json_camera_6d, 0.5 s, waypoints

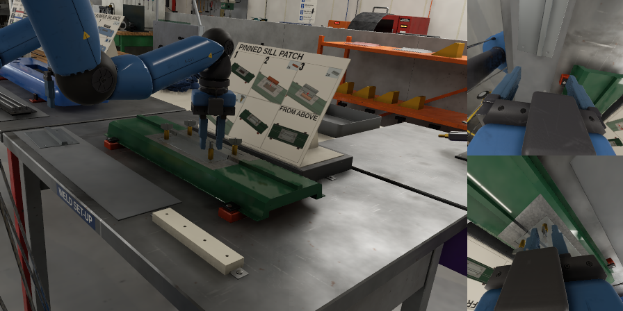R -53 -29 999, -7 94 33, -98 0 -21, 28. L -452 -151 1180, -7 94 33, 75 -16 64, 94. Base. Camera 399, 7 -94 -32
{"right": {"position": [-0.053, -0.029, 0.999], "rotation": [0.194, 0.333, -0.923, -0.978, -0.002, -0.206], "gripper": 0.028}, "left": {"position": [-0.452, -0.151, 1.180], "rotation": [-0.654, -0.291, 0.698, 0.753, -0.164, 0.637], "gripper": 0.094}, "base": [0.000, 0.000, 0.000]}

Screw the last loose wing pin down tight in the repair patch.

{"right": {"position": [-0.064, -0.021, 0.969], "rotation": [0.380, 0.328, -0.865, -0.922, 0.063, -0.381], "gripper": 0.028}, "left": {"position": [-0.452, -0.151, 1.180], "rotation": [-0.654, -0.291, 0.698, 0.753, -0.164, 0.637], "gripper": 0.094}, "base": [0.000, 0.000, 0.000]}
